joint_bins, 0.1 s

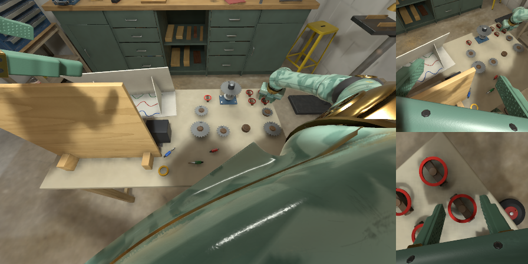R joints 13 70 -33 62 76 -55 -112, 354 -698 26, 18 -31 -93, -87 -50 0, 53. L joints 94 40 -58 124 -114 80 -10, 401 21 506, 35 -71 -61, -93 -33 -15, 110. Torso joints 438. Base. Camera 92 -40 620, 43 -30 -85, -57 -82 0

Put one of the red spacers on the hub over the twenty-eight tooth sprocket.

128 128 128 128 128 128 128 83 128 128 128 128 128 128 128 255 128 128 128 128
